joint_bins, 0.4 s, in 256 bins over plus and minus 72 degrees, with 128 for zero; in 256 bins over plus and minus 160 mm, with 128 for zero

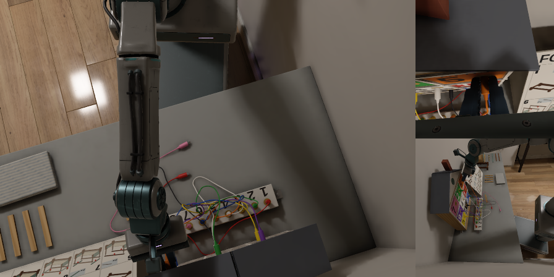R joints -8 36 -6 71 16 42 -23, 776 80 299, 53 16 -83, 30 -96 0, 11. Torso joints 489. Camera 725 166 1309, -21 -1 -98, -3 100 -1

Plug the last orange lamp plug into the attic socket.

128 129 128 126 128 128 128 59 128
